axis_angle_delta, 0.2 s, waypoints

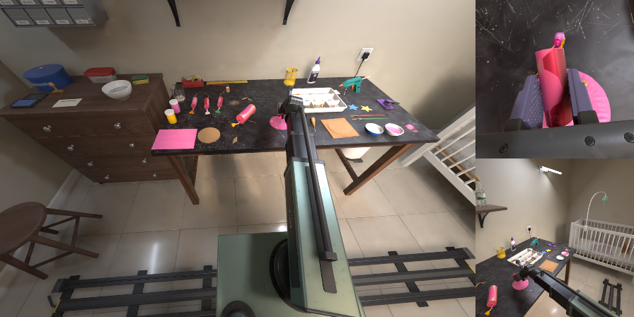R 776 -113 55, 70 0 -72, 0 -100 0, 29. Base. Camera 30 166 590, 62 -3 -78, -5 -100 0

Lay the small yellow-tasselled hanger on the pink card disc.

position: -0.5 0.0 -0.2; rotation: -0.40 0.92 0.00 1.1; gripper: 2.7
base: 0.0 0.0 0.0
